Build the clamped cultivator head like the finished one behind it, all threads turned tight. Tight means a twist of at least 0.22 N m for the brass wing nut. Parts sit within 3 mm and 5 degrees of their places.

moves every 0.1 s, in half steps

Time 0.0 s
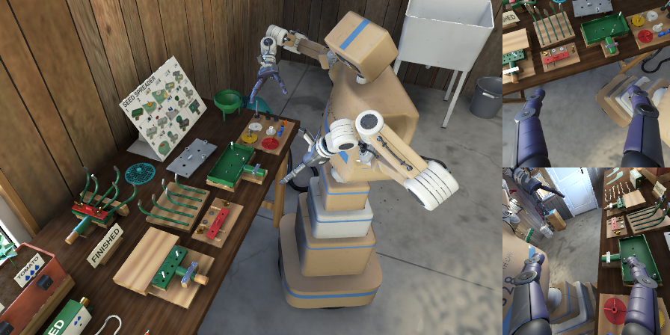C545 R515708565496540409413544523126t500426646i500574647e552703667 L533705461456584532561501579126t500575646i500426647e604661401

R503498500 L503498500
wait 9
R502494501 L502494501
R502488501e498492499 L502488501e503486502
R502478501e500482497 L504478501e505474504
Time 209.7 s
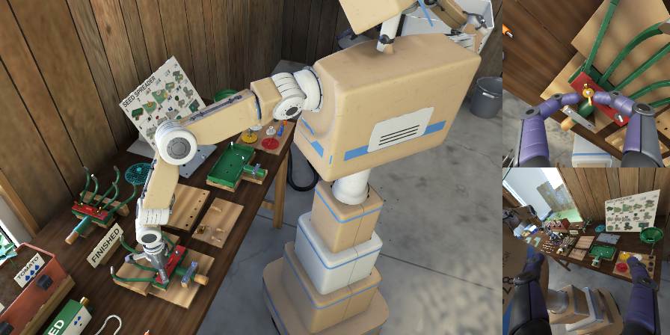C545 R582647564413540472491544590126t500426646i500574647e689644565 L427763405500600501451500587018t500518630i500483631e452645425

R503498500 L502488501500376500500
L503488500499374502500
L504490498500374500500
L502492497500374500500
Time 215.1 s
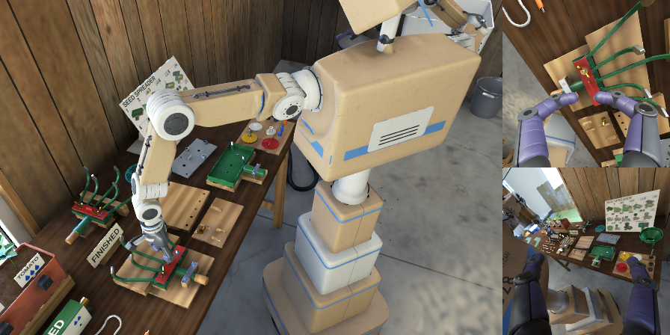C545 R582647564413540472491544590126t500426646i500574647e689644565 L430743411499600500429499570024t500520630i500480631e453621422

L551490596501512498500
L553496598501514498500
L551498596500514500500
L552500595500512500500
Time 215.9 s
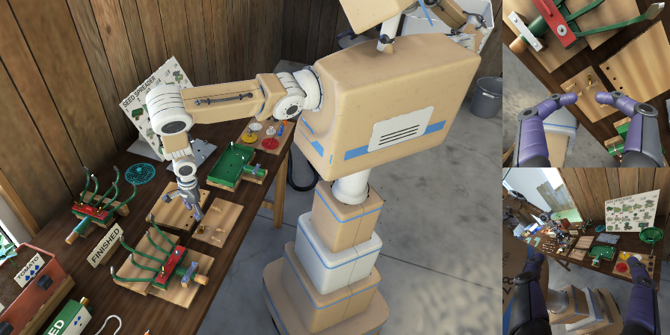C545 R582648565413540472491544590126t500426646i500574647e689644565 L449746449500600500442500582024t500520630i500480631e451625425

L516584526
L509580509
L503564500
L501546498
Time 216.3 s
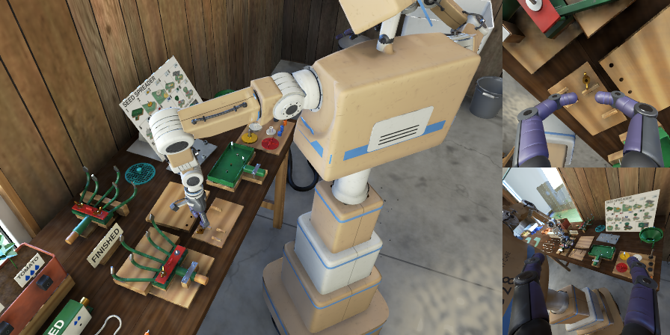C545 R582647564413540472491544590126t500426646i500574647e689644565 L451762453500600500444500583024t500520630i500480631e450642429

L502524497
hold
L501498498
hold
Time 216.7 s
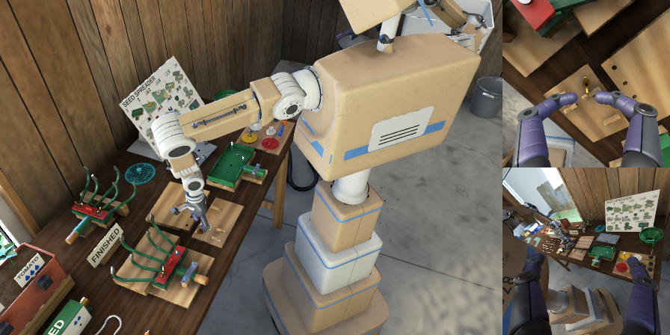C545 R582647564413540472491544590126t500426646i500574647e689644565 L451766453499600500444500583024t500520630i500480631e450645429

L503500500
L503516500500496500500
L504536498500494500500
L504546498
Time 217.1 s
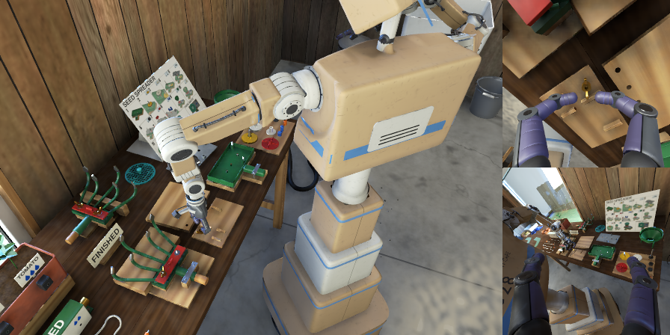C545 R582648564413540472491544590126t500426646i500574647e689644565 L452771453500600500442500581024t500520630i500480631e451648430

L503544500500496500500
L503536500
L503524500
L503512500
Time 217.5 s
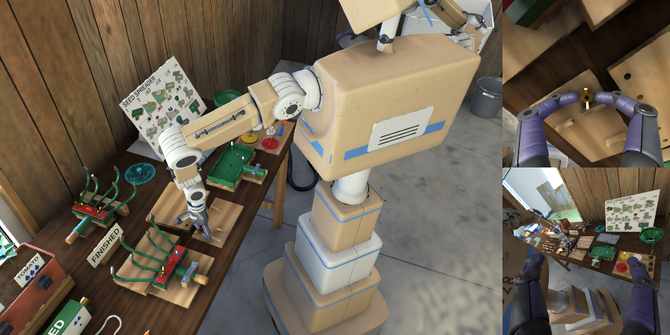C545 R582648564413540472491544590126t500426646i500574647e689644565 L452778453500600500440500580024t500520630i500480631e453656431

hold
hold
Lt500494500i500505500
hold
Li500505500
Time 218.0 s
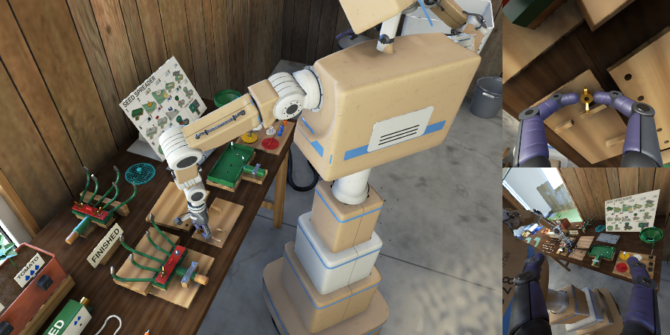C545 R582648564413540472491544590126t500426646i500574647e689644565 L452779453500600500440500580017t500516630i500483631e453656432

Lt500497500i500505500
Lt500500499i500505498
Lt500493495i500514492
Lt500487490i500522484
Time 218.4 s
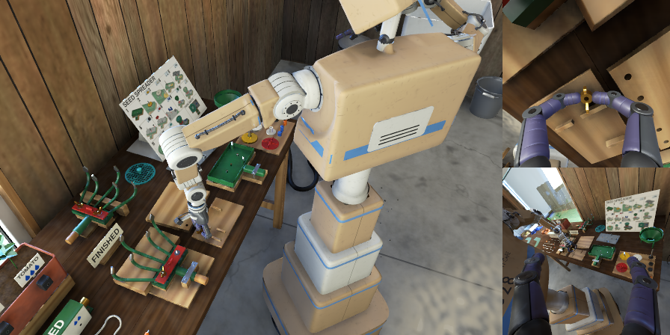C545 R582648564413540472491544590126t500426646i500574647e689644565 L452778453500600500440500580012t500515629i500486630e453656432

Lt500485490i500523484
Lt500484490i500524484
hold
Lt500484490
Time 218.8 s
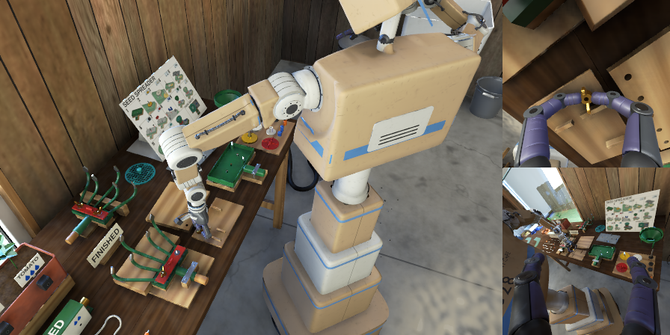C545 R582648564413540472491544590126t500426646i500574647e689644565 L452779453500600500440500580011t500514629i500487630e453657432

hold
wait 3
L501492498
L501488498
L503482500
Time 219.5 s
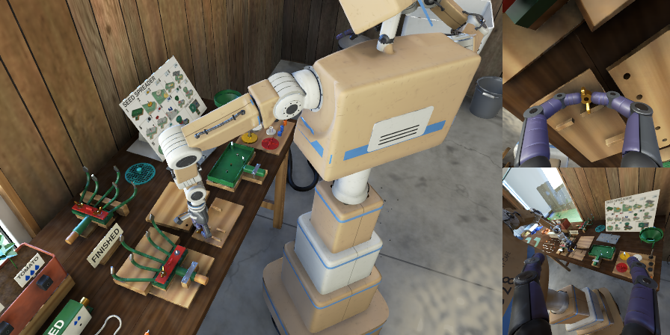C545 R582648564413540472491544590126t500426646i500574647e689644565 L452777453500600500440500580011t500514629i500486630e453656431

L501476498
L501468498
L501464498
L503474500
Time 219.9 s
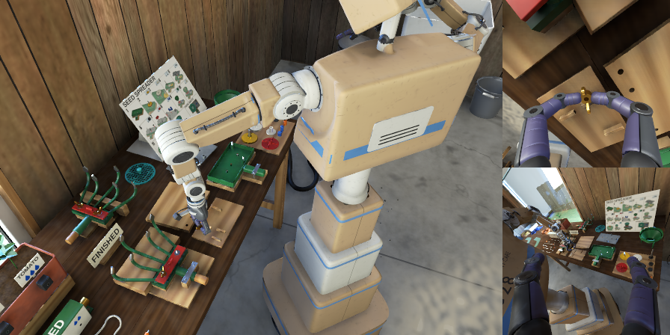C545 R582647564413540472491544590126t500426646i500574647e689644565 L452771453500600500440500580011t500514629i500486630e451651430

hold
L503496500
hold
L501492498
L501468498
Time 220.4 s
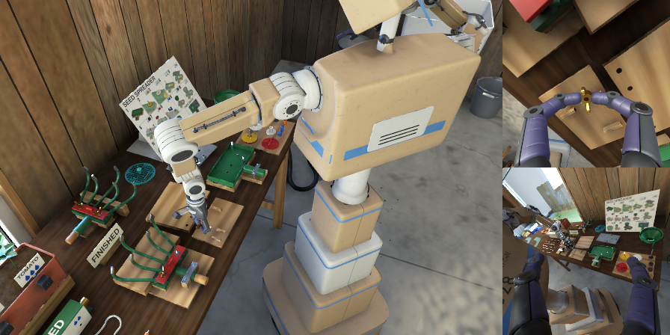C545 R582648564413540472491544590126t500426646i500574647e689644565 L452770453500600500440500580011t500514629i500486630e451649430

L501438498
L501412498
L501398498501496498500
L495400486501480498500
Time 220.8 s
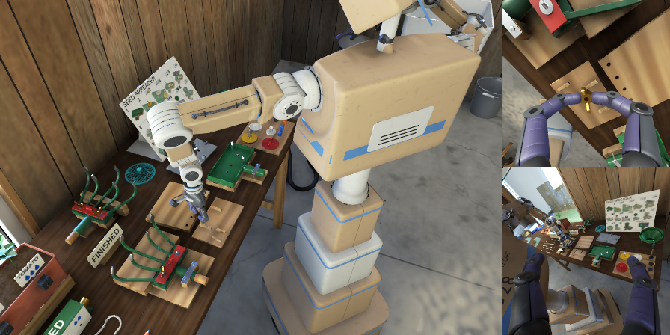C545 R582647564413540472491544590126t500426646i500574647e689644565 L451752453500600500439500579011t500514629i500486630e450635427

L490410473500460497500
L483438463498442499500e513436482
L479468457500432500500
L477488454500428500500
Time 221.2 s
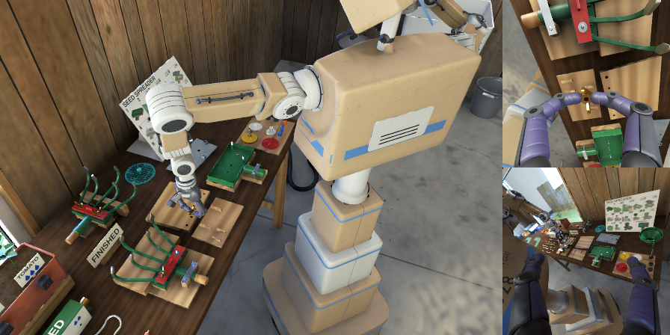C545 R582647564413540472491544590126t500426646i500574647e690644565 L447742446500600500412500547011t500514629i500486630e452621424

L475494452500428500500
L477496456500430500500
L477498456500430500500
L479498455500428500500
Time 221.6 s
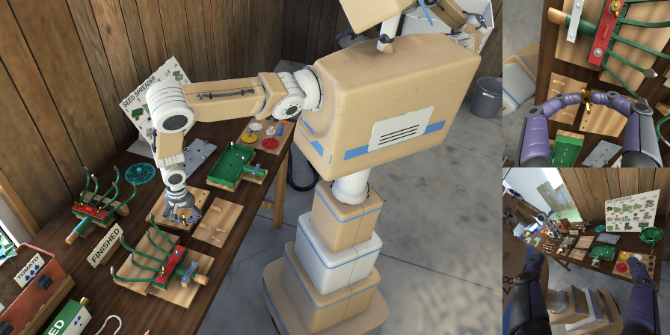C545 R582648564413540472491544590126t500426646i500574647e689644565 L442742436501600500400501498011t500514629i500486630e453618423

L479498455502430501500
L479502455502430501500
L479510457500432500500
L483532465500444500500
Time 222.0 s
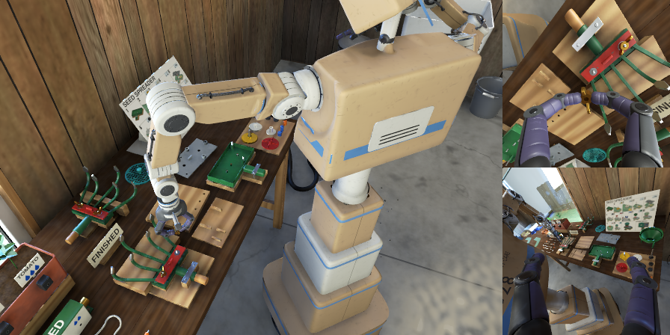C545 R582647564413540472491544590126t500426646i500574647e689644565 L437744428500600501413501450011t500514629i500486630e454619422

L489554475499460502500
L495558486499480502500
L499548494
L501526498
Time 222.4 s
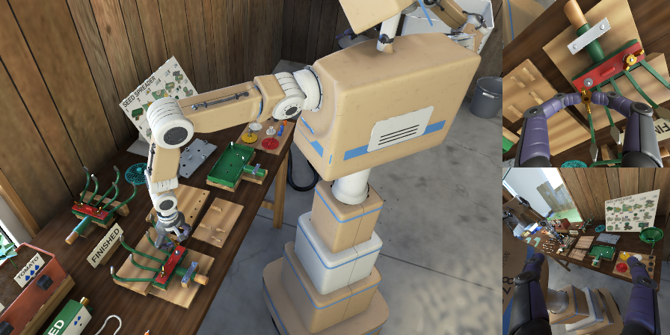C545 R582648564413540472491544590126t500426646i500574647e689644565 L436756425500600500420501439011t500514629i500486630e452630423

L503506500i500525482
hold
hold
L501508496
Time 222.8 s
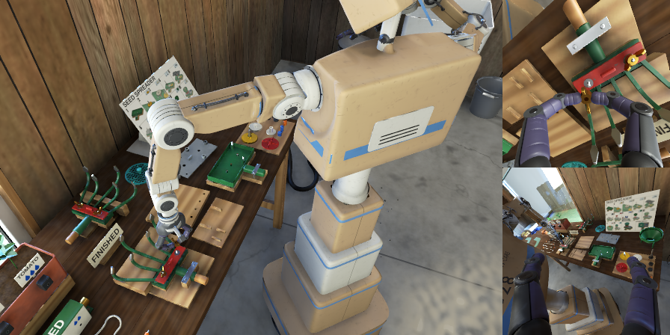C545 R582647564413540472491544590126t500426646i500574647e690644565 L436756425500600500420500440011t500514629i500487630e452631424

L499520494
L499524494
L500520497
L500516497
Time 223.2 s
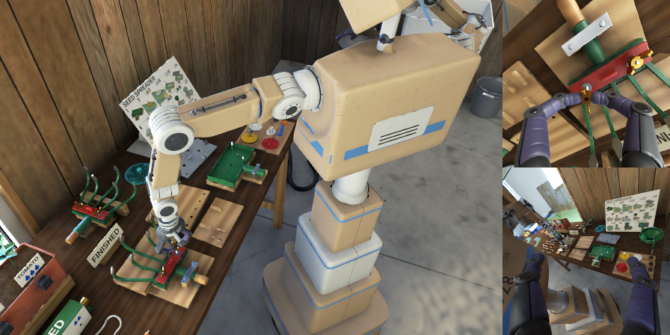C545 R582647564413540472491544590126t500426646i500574647e689644565 L435761425500600500420500440011t500514629i500487630e451636425

L502510497
L504504498
hold
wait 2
L501498498
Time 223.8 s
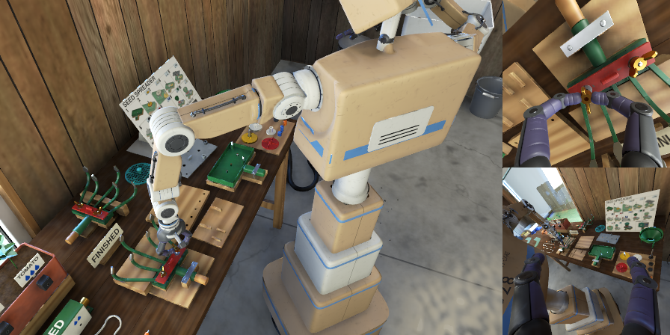C545 R582648564413540472491544590126t500426646i500574647e689644565 L435763424500600500420500440011t500514629i500487630e451638425

L501500498
L501502498
L503502500
L503502500
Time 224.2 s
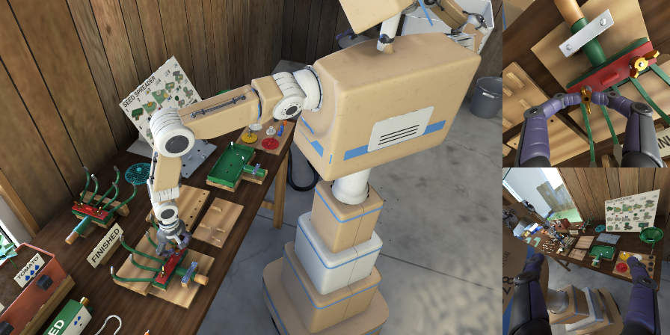C545 R582647564413540472491544590126t500426646i500574647e689644565 L435763425500600500420500440011t500514629i500487630e451639425

L503502500
L504502498
L504502498
L504502498
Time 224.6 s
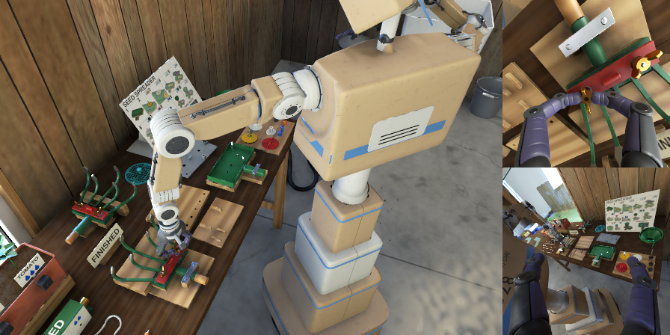C545 R582647564413540472491544590126t500426646i500574647e689644565 L435764425500600500420500440011t500514629i500487630e451639426

L504502498
L504502498
hold
hold
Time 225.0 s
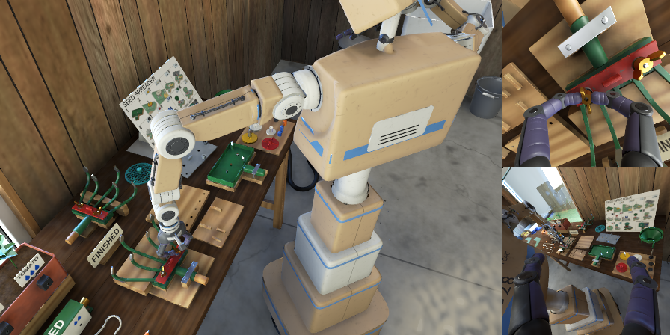C545 R582647564413540472491544590126t500426646i500574647e690644565 L435765425500600500420500440011t500514629i500487630e451640426

L503498500500498500500
hold
hold
hold
L504496498500512500500
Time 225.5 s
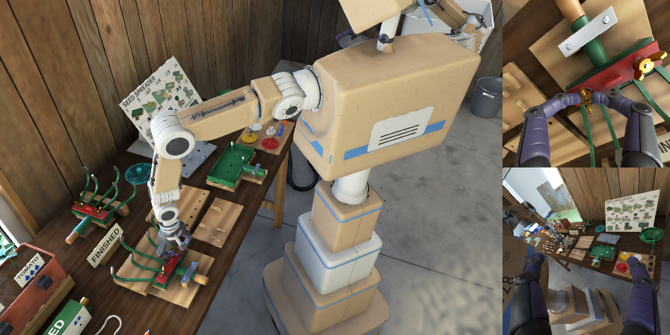C545 R582647564413540472491544590126t500426646i500574647e690644565 L435766425500600500421500439011t500514629i500487630e451641426

L502498497500534500500
L502498497500562500500
L503500500502590501500
L503500500502608501500
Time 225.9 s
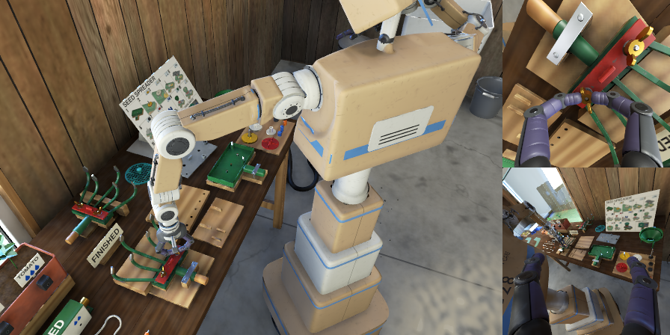C545 R582648565413540472491544590126t500426646i500574647e690644565 L435766425500600500403501475011t500514629i500487630e451641426

L503500500500616500500
L502500501499616502500
L502500501500614500500
L502498501502614501500
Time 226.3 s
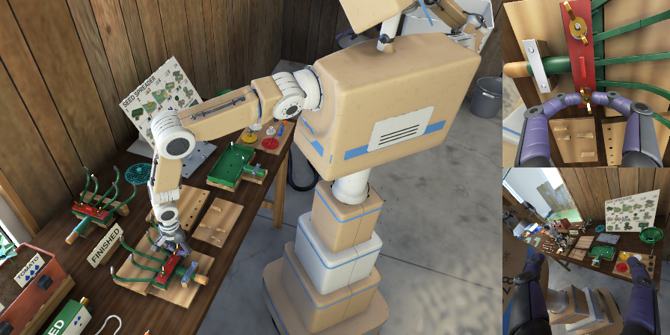C545 R582648564413540472491544590126t500426646i500574647e689644565 L435766425501600500415501553011t500514629i500487630e451641426

L503498502502616501500
L503500502502616501500
L503498502500614500500
L505498504500612500500
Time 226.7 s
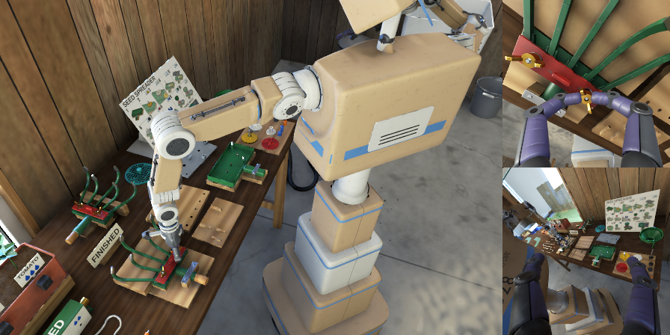C545 R582647564413540472491544590126t500426646i500574647e689644565 L435766425500600500481500598010t500514629i500487630e451641426

L505500504500616500500
L505500504503592500500
L503500502503550500500
hold
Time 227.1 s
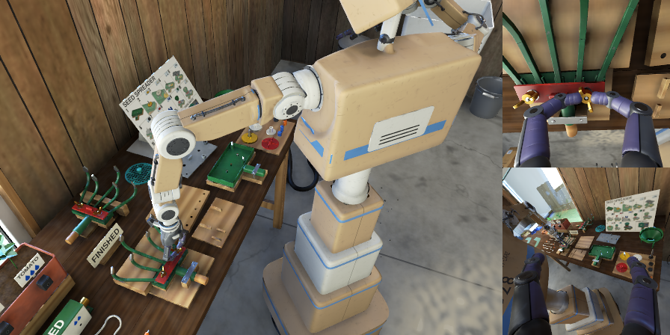C545 R582648564413540472491544590126t500426646i500574647e689644565 L435766424500600499541501591010t500514630i500487630e451641426

hold
L501498498500500500500t500488492i500519487
Lt500496498i500507497
Lt500501500i500499500
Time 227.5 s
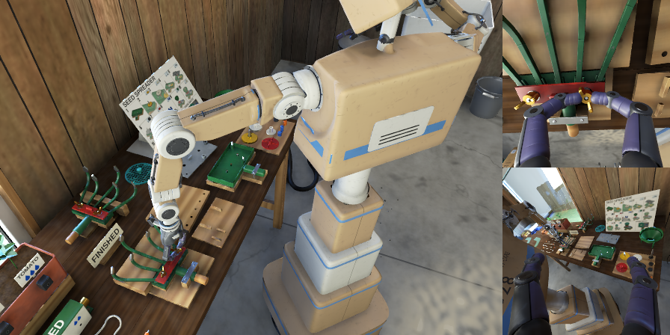C545 R582648564413540472491544590126t500426646i500574647e689644565 L435766424500600498542502591010t500514630i500487630e451641426

Lt500503500i500497500
Lt500504500i500496500
hold
hold
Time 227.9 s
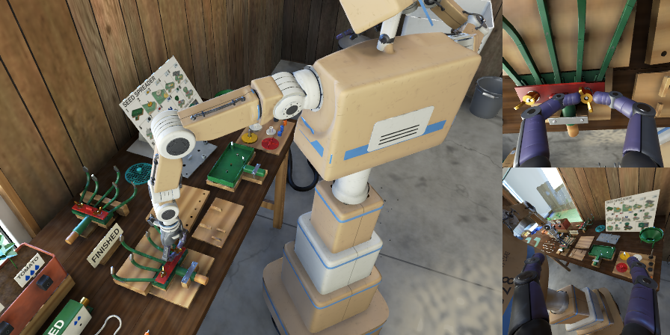C545 R582647564413540472491544590126t500426646i500574647e689644565 L435766424500600499542501591016t500518630i500485629e451641426

hold
L501496498503492500500i500497501
L502492501503454500500
L505486504503410500500
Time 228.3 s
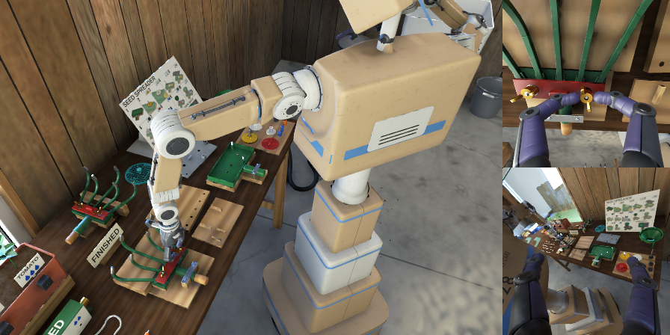C545 R582647564413540472491544590126t500426646i500574647e689644565 L435765425500600500521500598019t500519630i500483630e451640426

L504482505502388501500
L503480502500382500500
L503480500500380500500i500501500
L502480497500382500500
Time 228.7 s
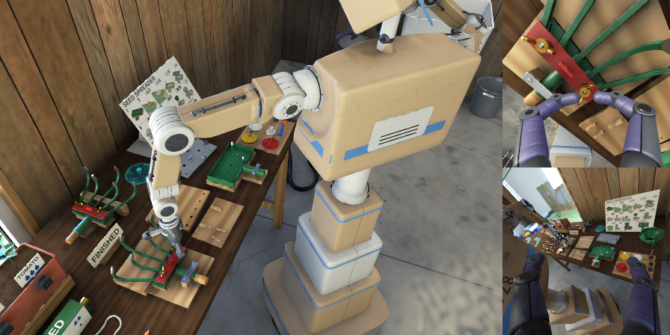C545 R582647564413540472491544590126t500426646i500574647e689644565 L435761425500600500442500581020t500519630i500482630e451637425

L503486500500382500500
L503492500500380500500
L503496500500380500500
L501496498500382500500
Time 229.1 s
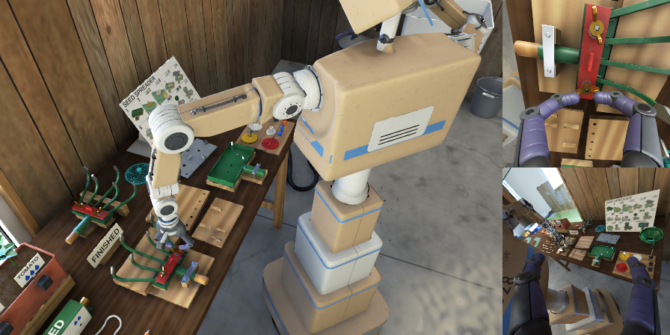C545 R582648564413540472491544590126t500426646i500574647e689644565 L435760425500600500400500510019t500519630i500483630e451635425

L501498498500382500500
L503498500499382502500
L503502500499378502500
L503506500500382500500
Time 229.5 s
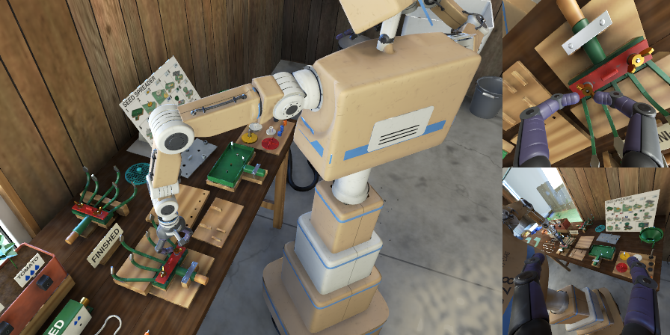C545 R582647564413540472491544590126t500426646i500574647e689644565 L435761425500600499426499432019t500518630i500483630e451636425

L503512500502382501500
L501512498502396501500
L503510500500478500500
L504504498500564500500
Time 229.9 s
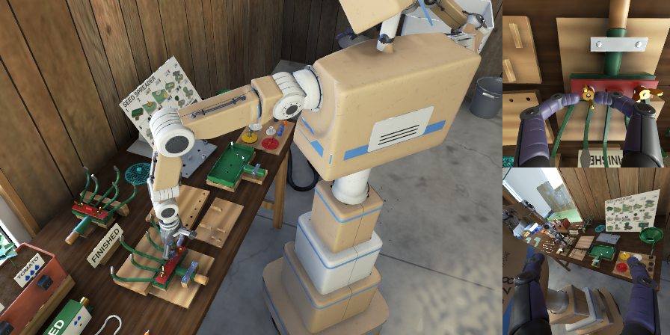C545 R582647564413540472491544590126t500426646i500574647e689644565 L435764426500600500459500409019t500519630i500483630e451639426

L502500497500614500500
L501498498500624500500
L503498500500624500500
L503496500500624500500
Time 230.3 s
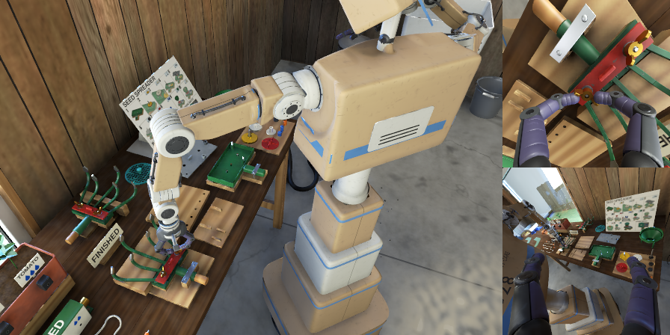C545 R582647564413540472491544590126t500426646i500574647e689644565 L435764425500600500404500472019t500519630i500483630e451639426

L503496502500626500500t500499500
L503498502500626500500
L503498502500626500500
L503498502500624500500
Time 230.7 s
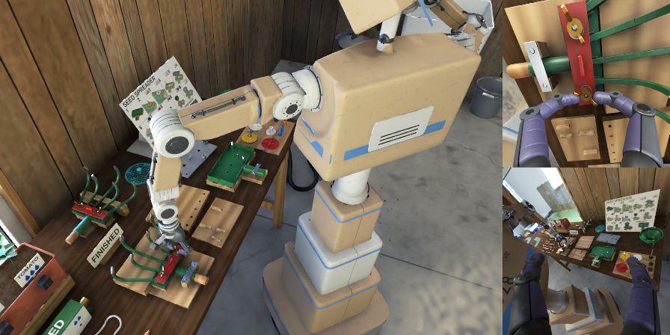C545 R582648564413540472491544590126t500426646i500574647e689644565 L435764425500600500418500557018t500518630i500483630e451639426

L503496502500626500500
L504496501500628500500
L503496500500628500500
L503496500500608500500i500500501
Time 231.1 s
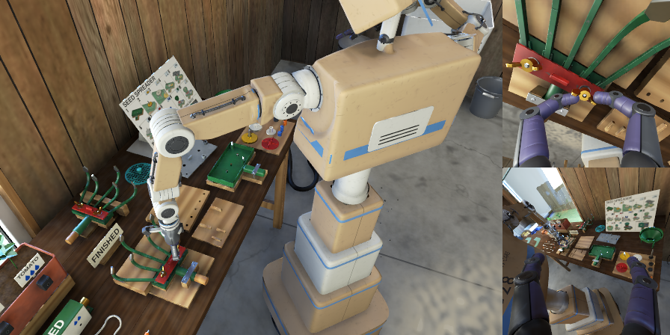C545 R582647564413540472491544590126t500426646i500574647e690644565 L435764425500600500493500600019t500518630i500482631e451639426

L503494500500526500500
L501490498500436500500t500500501
L501488498502384501500i500501499
L501488498502376501500
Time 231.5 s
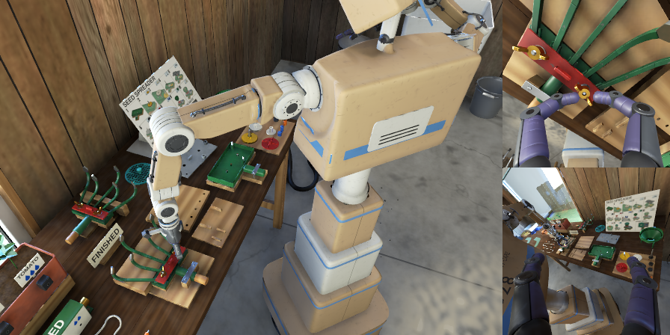C545 R582648564413540472491544590126t500426646i500574647e689644565 L435763425500600500452500588019t500518631i500483631e451638426

L502488497500372500500t500500499
L504488498500372500500t500500499
L503490500500374500500
L503490500500372500500
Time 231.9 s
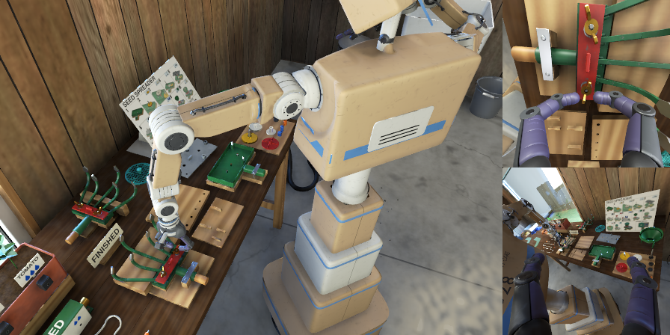C545 R582647564413540472491544590126t500426646i500574647e689644565 L435761425500600500401500517018t500518630i500483630e451636425

L503492500500374500500
L501494498500374500500
L501496498500374500500
L503496500500372500500
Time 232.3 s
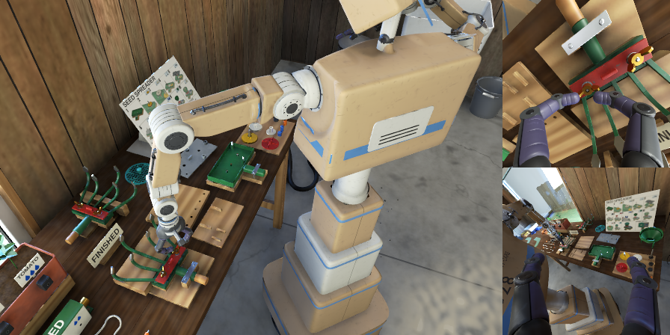C545 R582648564413540472491544590126t500426646i500574647e689644565 L435760425500600500426500433018t500518630i500483630e451636425

L503498500500376500500
L503498500500374500500
L503502500500376500500
L501506498499374502500
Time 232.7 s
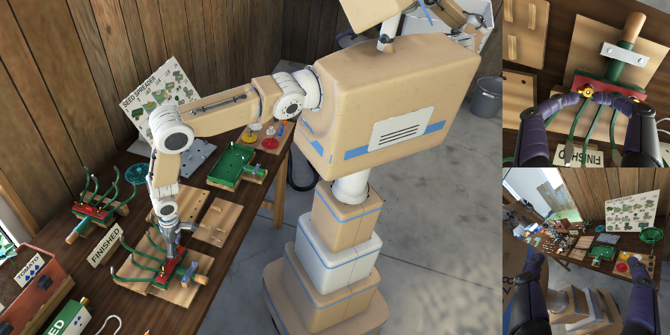C545 R582648564413540472491544590126t500426646i500574647e689644565 L435761425500600500505500400018t500518630i500483630e451636425

L501512498499372502500
L503512500502390501500
L504510498502472501500
L502504497500562500500
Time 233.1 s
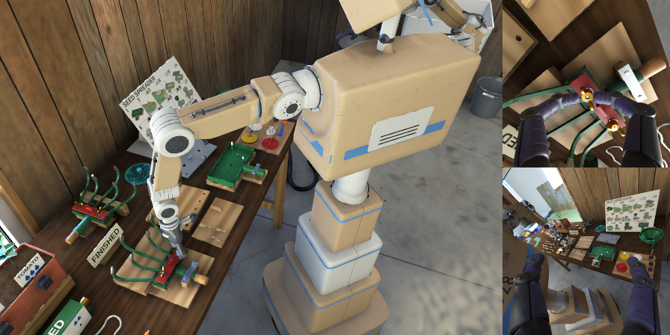C545 R582647564413540472491544590126t500426646i500574647e689644565 L435764425500600500548500412018t500518630i500483630e451639426

L503500500500614500500
L503498500500624500500
L503498500500626500500
L501498498500624500500
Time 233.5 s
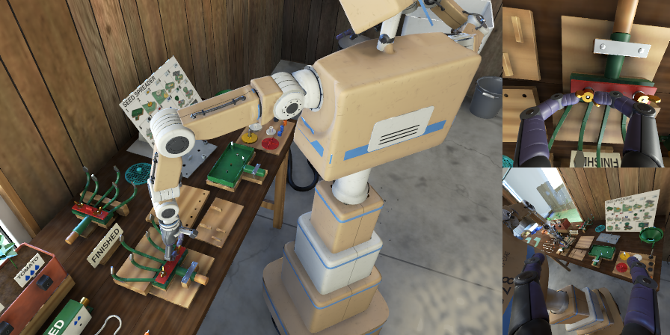C545 R582648564413540472491544590126t500426646i500574647e689644565 L435764425500600500464500407018t500518630i500483630e451639426

L500498500500626500500
L500496500500626500500
L500496503500624500500
L500496503500624500500
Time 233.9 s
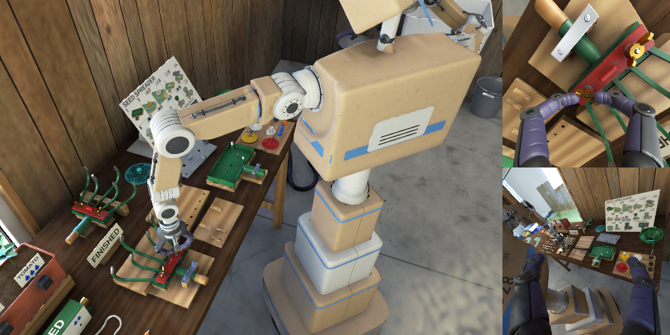C545 R582647564413540472491544590126t500426646i500574647e689644565 L435764425500600500405500470019t500518630i500483630e451639426

L502498501500626500500
L503498500500624500500
L504498501501624498500
L505496504501624498500t500500501
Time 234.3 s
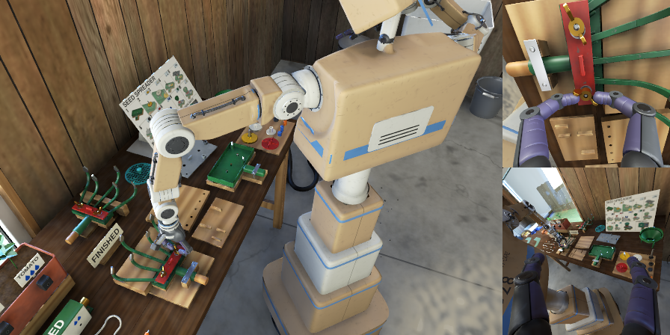C545 R582647564413540472491544590126t500426646i500574647e689644565 L435764425500600500416500555019t500518630i500483630e451639426

L503496502500626500500
L504496501500626500500
L504498498500624500500
L504498498500618500500
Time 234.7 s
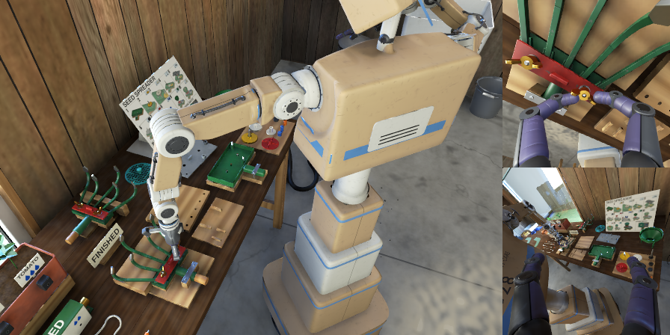C545 R582648564413540472491544590126t500426646i500574647e690644565 L435764425500600500490500599019t500518631i500482630e451639426

L502498497500578500500
L501496498
Lt500499499
hold
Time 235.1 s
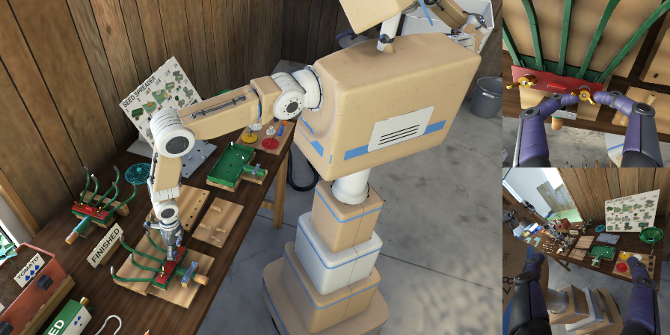C545 R582648564413540472491544590126t500426646i500574647e689644565 L435764425501600500513500599019t500518630i500482631e451639426

L501498498502500501500
L501498498502504501500
L501496498500500500500
L501494498500456500500
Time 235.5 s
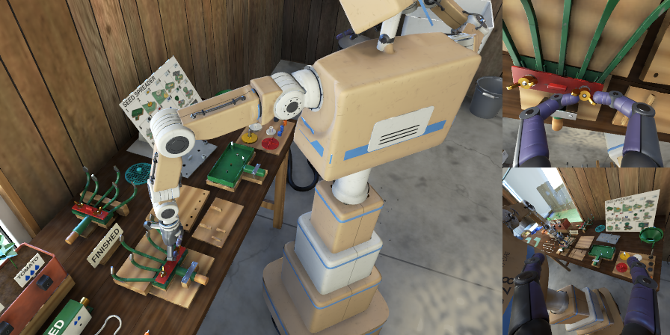C545 R582648564413540472491544590126t500426646i500574647e689644565 L435764425500600500510500599019t500518630i500482630e451639426

L500490497500406500500
L501488496500380500500
L501486496500374500500t500501500
L502486497500374500500
